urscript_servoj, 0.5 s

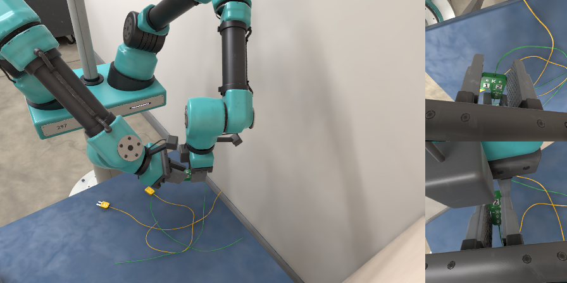R joints -13 46 100 77 28 51, 613 41 914, 30 77 -57, 93 -36 1, 15. L joints -7 45 93 153 -49 95, 623 89 905, 0 0 -100, 93 -37 0, 32. Camera 1008 -196 1486, -55 46 -69, 54 83 12
servoj([-0.2189, 0.7976, 1.7532, 1.3432, 0.4809, 0.8894]) # right
rq_move(215) # right
servoj([-0.1297, 0.7793, 1.6159, 2.6704, -0.8479, 1.6577]) # left
rq_move(169) # left

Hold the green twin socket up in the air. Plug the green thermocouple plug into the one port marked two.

servoj([-0.2163, 0.7965, 1.7552, 1.3424, 0.4836, 0.8876]) # right
rq_move(174) # right
servoj([-0.1286, 0.7792, 1.6153, 2.6677, -0.8465, 1.6605]) # left
rq_move(195) # left
